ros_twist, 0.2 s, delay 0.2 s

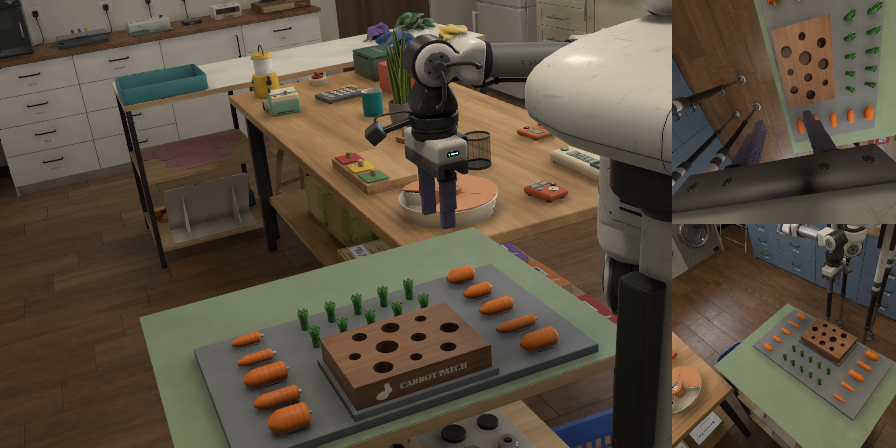R 582 54 328, 1 2 -100, 98 -18 0, 52. Base. Camera -287 671 784, 82 -42 -39, -50 -86 -12

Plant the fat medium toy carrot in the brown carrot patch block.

twist: {linear: {x: 0.057, y: 0.183, z: -0.170}, angular: {x: 0.45, y: -0.05, z: 0.00}}
gripper: {position: 0.052}
cmd_vel: {linear: {x: 0.000, y: 0.000}, angular: {z: 0.00}}
